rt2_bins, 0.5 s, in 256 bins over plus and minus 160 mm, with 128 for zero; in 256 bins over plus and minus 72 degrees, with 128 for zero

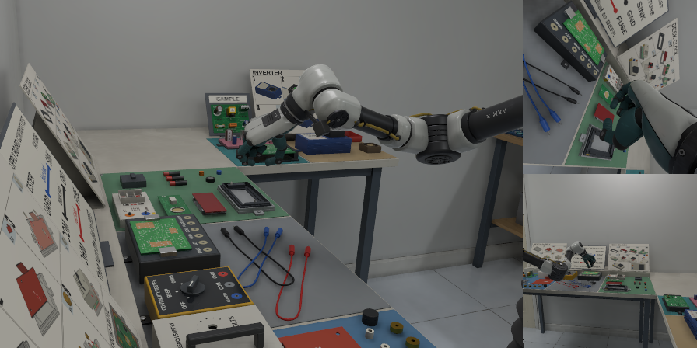R 463 -572 1010, -9 -42 -90, 99 -14 -3, 10, tips 18 29 107, 17 65 108, 6 43 75, -10 40 66, -21 39 60. Base. Camera 858 456 1328, -35 -89 -29, -94 35 6

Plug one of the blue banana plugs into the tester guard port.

0 125 133 109 128 132 125 228 128 128 128 128 128 128 128 128 128 128 128 128 128 128 128 128 128 128
